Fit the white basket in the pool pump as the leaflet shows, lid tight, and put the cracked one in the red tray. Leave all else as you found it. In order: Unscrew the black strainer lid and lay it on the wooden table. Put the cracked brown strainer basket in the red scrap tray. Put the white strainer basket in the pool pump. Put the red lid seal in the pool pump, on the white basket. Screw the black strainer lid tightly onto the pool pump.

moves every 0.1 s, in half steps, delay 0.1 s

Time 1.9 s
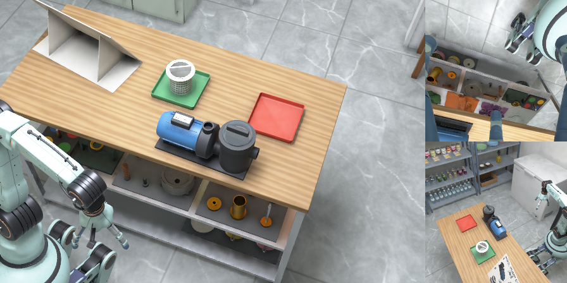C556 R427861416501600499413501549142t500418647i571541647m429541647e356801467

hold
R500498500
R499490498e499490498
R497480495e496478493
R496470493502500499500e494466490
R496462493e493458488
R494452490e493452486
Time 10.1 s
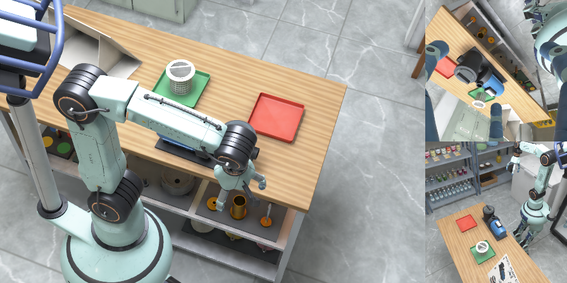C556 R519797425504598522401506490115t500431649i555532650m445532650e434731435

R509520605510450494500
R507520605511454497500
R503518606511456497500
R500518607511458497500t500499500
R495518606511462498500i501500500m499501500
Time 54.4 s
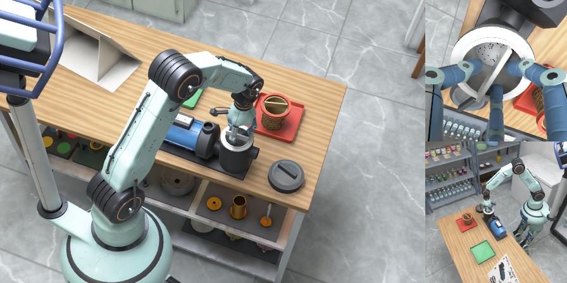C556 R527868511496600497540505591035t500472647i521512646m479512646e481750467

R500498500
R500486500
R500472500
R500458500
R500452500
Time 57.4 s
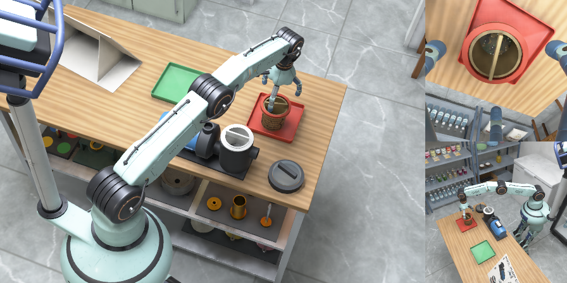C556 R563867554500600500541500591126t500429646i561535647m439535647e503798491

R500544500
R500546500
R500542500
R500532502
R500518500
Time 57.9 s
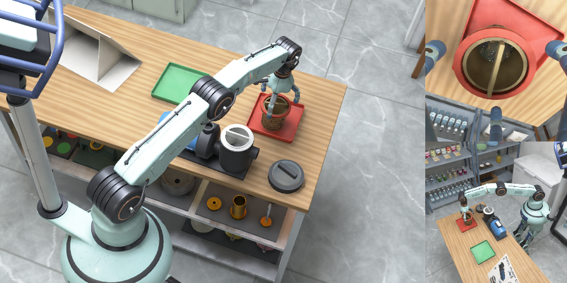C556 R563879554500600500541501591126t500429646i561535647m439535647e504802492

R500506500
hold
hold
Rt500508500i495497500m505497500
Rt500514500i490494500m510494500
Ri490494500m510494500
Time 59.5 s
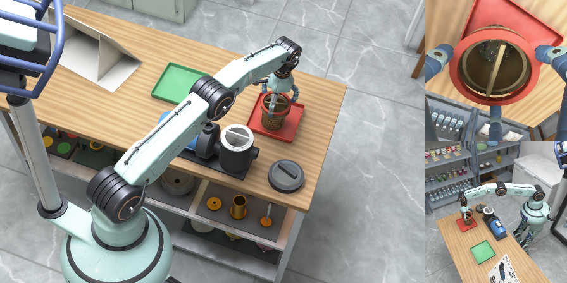C556 R563875554500600500535500594104t500438647i551528647m448529647e503800492

R475422467502460500500
R459434449500454500500
R446452435500456500500
R439472429500458502500
R438488425500462502500
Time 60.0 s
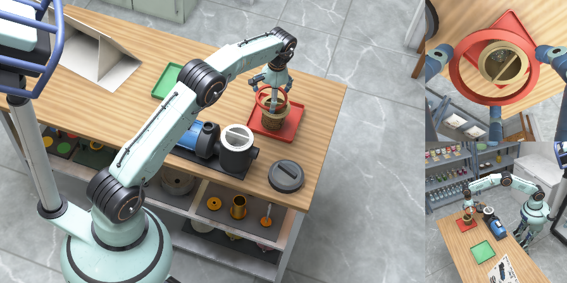C556 R553857541501600501494499600104t500437647i551528647m448529647e492768480

R437498423498464501500
R437502423498466501500
R437504423498466501500
R440504428500468502500
R446502433500472502500
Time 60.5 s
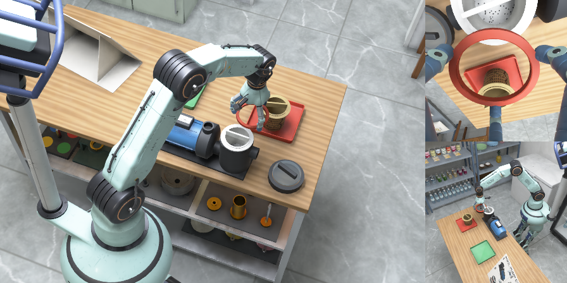C556 R537857522501600500464500593104t500437647i551528647m448529647e482752469

R456502446498478501500
R472502464498484501500
R485502484
hold
R500500500
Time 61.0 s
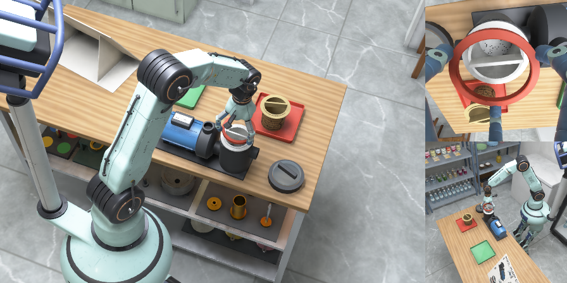C556 R527858510500600500447500585104t500437647i551528647m448529647e475744462

hold
R500502500
R500516502498500500500
R499532504494500499500i489494500m513495500
R499538504
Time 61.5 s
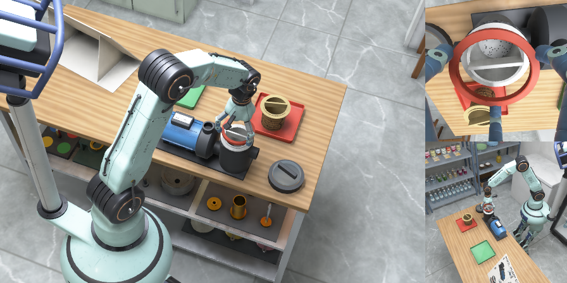C556 R527860510500600499447501585104t500437647i551528647m448529647e476745462

R500534502
R499526498
R500518498
R500510500
hold
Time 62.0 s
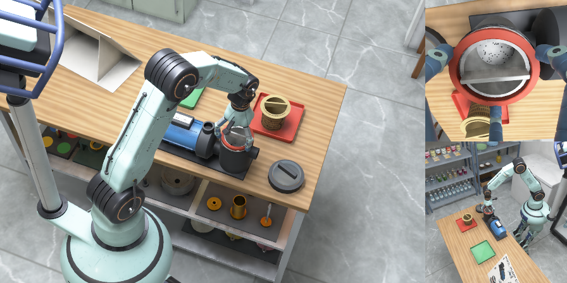C556 R527868510500600497447503585104t500437647i551527647m449529647e479749466

hold
Rt500505500i491497500m509496500
Rt500502500i497499500m503499500
Rt500499500i501501500m499501500
Rt500497500i503501500m497502500
Rt500495500i504502500m496502500
Rt500487500i515509500m486508500
Ri512509500m488507500
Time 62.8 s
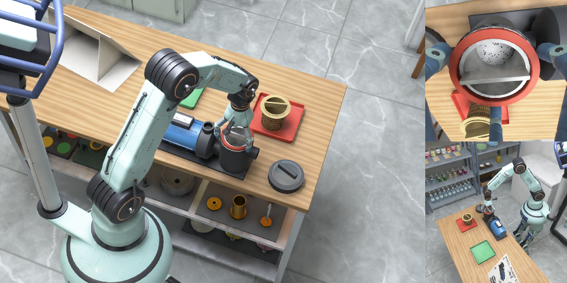C556 R527868510500600497447502585118t500431647i557531647m442533647e479748466

Rt500493499
hold
hold
hold
hold
R500496500
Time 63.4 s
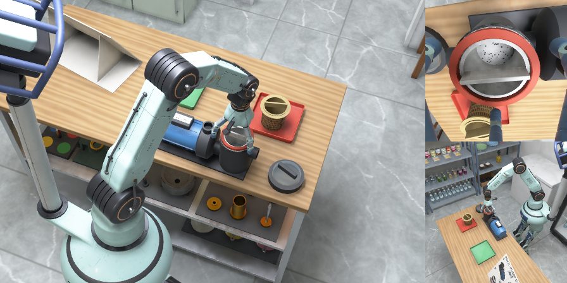C556 R527868510500600497447502585136t500424646i566538647m434537647e479749466

R500478500500496500500
R502456499500490500500
R510434494500484500500
R523428491501480502500
R543448486501480502500
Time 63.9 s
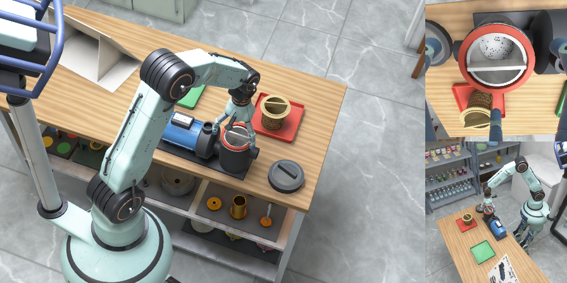C556 R527859509501600497441503581136t500424646i566538647m434537647e476745463

R563476478500480500500
R579502472500480500500
R590518469500482500500
R593522467502482500500
R591522467502480499500
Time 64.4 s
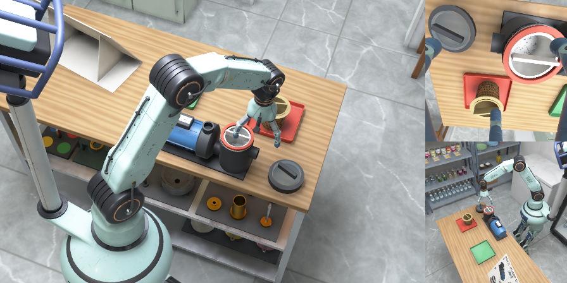C556 R548854502500600498426501567136t500424646i566538647m434537647e487750461

R586526468500482498500
R579532470500482498500
R561554478500480498500
R543578486502478500500
R525590492502480500500
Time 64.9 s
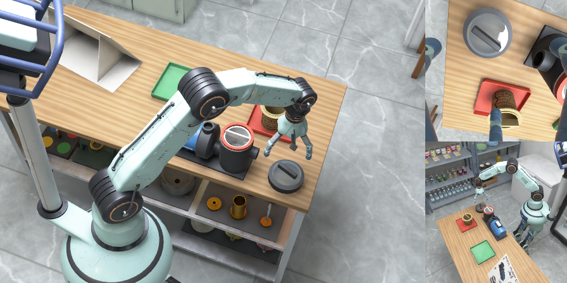C556 R568863495500600499416500554136t500424646i566538647m434537647e499760461

R512592495500482498500
R505570497500486498500
R500548500500490498500
R498526500
hold
